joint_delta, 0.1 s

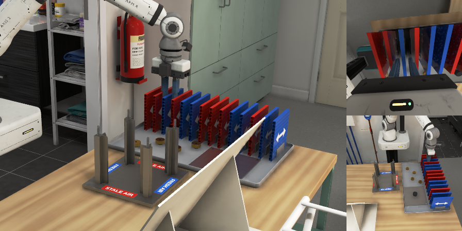R joints -31 36 83 0 61 -58, 577 316 116, 0 0 -100, 100 -1 0, 23. Torso joints 495. Base. Camera 1337 -1061 643, -45 82 -35, 87 49 3

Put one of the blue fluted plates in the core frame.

R500500501500500500484
